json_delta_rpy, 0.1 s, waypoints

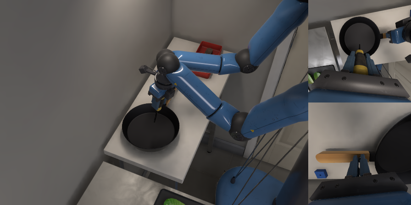R 540 -169 61, -1 0 -100, 12 99 0, 9. L 548 8 222, 15 -7 -99, -60 -80 -3, 30. Camera 429 885 1279, 10 -64 -77, -99 -13 -2

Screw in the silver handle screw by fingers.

{"right": {"position": {"x": -1.3, "y": 0.3, "z": -0.9}, "rotation": {"roll": 0.0, "pitch": -0.1, "yaw": -41.8}, "grip": 0.06}, "left": {"position": {"x": -0.2, "y": 0.4, "z": 0.3}, "grip": 0.21}}
